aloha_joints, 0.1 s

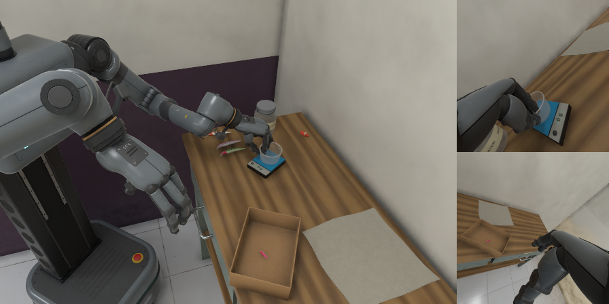R joints 89 71 -59 103 -102 83 -128, 560 -117 1094, 0 0 -100, 100 0 0, 96, tips 17 -13 122, 29 106 123, 6 107 125, -18 107 121. L joints 4 36 -12 115 -5 -78 56, 570 370 845, 20 14 -97, -82 -51 -25, 1, tips 17 -36 124, 24 -52 125, 6 -54 125, -14 -43 56. Torso joints 581. Camera 847 -404 1544, -34 67 -66, 89 46 1
[0.072, 0.636, -0.213, 2.012, -0.086, -1.368, 0.981, 0.01, 0.017, -0.036, 0.124, 0.024, -0.052, 0.125, 0.006, -0.054, 0.125, -0.014, -0.043, 0.056, 1.549, 1.234, -1.033, 1.789, -1.783, 1.449, -2.226, 1.00, 0.017, -0.013, 0.122, 0.029, 0.106, 0.123, 0.006, 0.107, 0.125, -0.018, 0.107, 0.121, 0.581]

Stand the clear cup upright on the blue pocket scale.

[0.066, 0.632, -0.217, 2.002, -0.094, -1.354, 0.986, 0.00, 0.019, -0.046, 0.120, 0.023, -0.045, 0.123, 0.006, -0.051, 0.123, -0.013, -0.043, 0.056, 1.548, 1.233, -1.033, 1.789, -1.783, 1.449, -2.227, 1.00, 0.017, -0.013, 0.122, 0.029, 0.106, 0.124, 0.006, 0.107, 0.125, -0.018, 0.107, 0.121, 0.581]
